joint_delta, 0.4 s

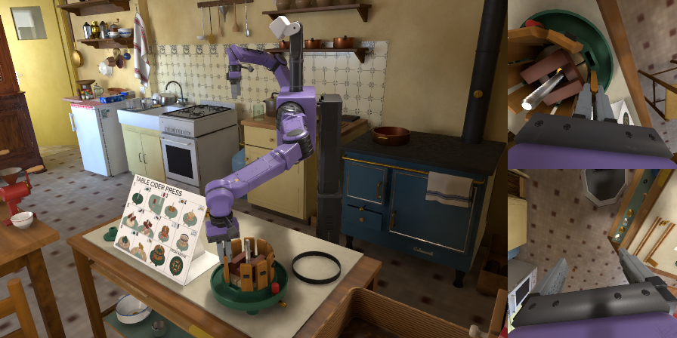R joints 152 54 63 115 -5 -124 100, 370 -208 486, 0 0 -100, 0 100 0, 94. L joints 100 104 66 61 -59 -91 -83, 242 780 150, -1 2 -100, 92 38 -1, 11. Torso joints 809. Base. Camera -2 1705 794, 14 -93 -35, -99 -14 -4

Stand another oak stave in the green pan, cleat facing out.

R501502500500501498500500 L499507507511495496506511 B500500500
